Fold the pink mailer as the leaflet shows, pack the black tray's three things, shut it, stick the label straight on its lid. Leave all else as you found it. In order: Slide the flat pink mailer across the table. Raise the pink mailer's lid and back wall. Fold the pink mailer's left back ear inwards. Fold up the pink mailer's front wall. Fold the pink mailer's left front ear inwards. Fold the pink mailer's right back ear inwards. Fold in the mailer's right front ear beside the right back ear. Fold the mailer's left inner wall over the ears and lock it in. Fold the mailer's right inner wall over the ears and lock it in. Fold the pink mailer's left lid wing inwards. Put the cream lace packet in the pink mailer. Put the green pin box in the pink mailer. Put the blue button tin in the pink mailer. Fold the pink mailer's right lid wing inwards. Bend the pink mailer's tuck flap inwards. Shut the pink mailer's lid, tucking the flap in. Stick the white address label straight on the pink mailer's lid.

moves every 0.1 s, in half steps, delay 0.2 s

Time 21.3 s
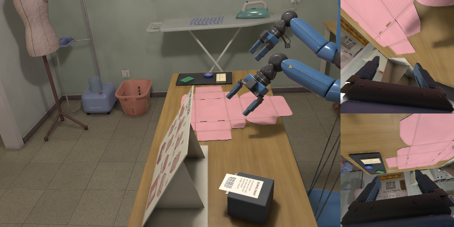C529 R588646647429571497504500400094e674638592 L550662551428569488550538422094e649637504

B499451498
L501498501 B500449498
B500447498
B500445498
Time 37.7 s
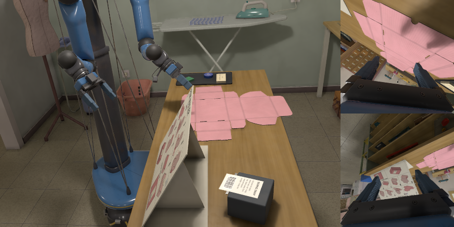C529 R421646542560571462553500585094e381638636 L507662600566569470503538593094e452637695

R534510514500494500500 L534504511504500499500
R558516526500490500500 L560506519506500500500
R579522536501488501500 L581510526510500501500
R592526540500486503500 L592512529511500500500
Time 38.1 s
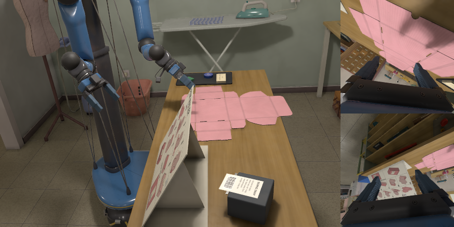C529 R428649544561571465549500587094e380638638 L514663602566569472503535594094e454637694

R598528540499484501500 L596514528513500498500
R598528540500484500500 L598514529513500498500
R598528540503484500500 L598512529513500498500
R598528540501484501500 L596512530513500498500
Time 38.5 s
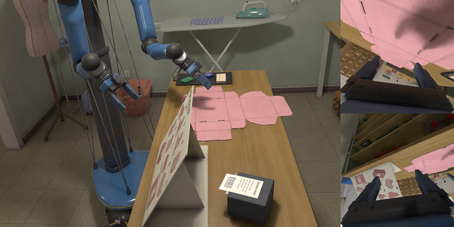C529 R446654553563572471541501591094e376638638 L533666608566572478503527596094e457636692

R598528540500486500500 L599512530513500498500
R599528542500486500500 L599516530511500500500
R599528542501484501500 L596518530511500500500
R599528542501484501500 L596520530510500499500
